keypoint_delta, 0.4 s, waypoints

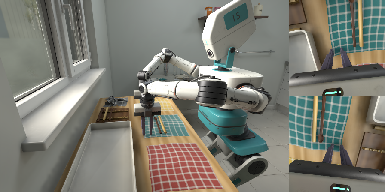R -5 463 904, 1 100 -9, -99 0 -10, 25. L 8 463 702, -1 100 9, 100 0 9, 27. Base. Camera 485, -1 34 94, 100 1 0

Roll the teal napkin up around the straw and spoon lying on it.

R502506500 L501506500 B500500500
